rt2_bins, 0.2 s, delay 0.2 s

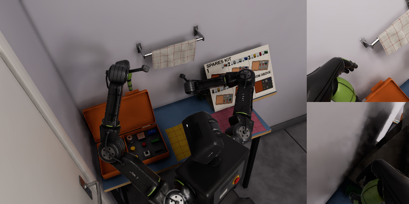R 459 -440 51, 31 -15 -94, -22 -97 9, 16, tips 15 25 124, 15 68 125, 6 44 74, -10 40 66, -21 39 59. L 481 14 470, 28 -19 -94, -77 54 -34, 96, tips 15 12 123, 21 -106 124, 4 -106 125, -13 -107 122, -28 -104 102. Base. Camera -311 444 1152, 60 -40 -69, -67 -73 -15

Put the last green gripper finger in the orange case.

0 128 128 123 128 128 128 214 128 128 128 128 128 128 128 128 128 128 128 128 128 128 128 128 128 128 128 128 128 0 128 128 128 128 128 128 128 128 128 128 128 128 128 128 128 128 128 128
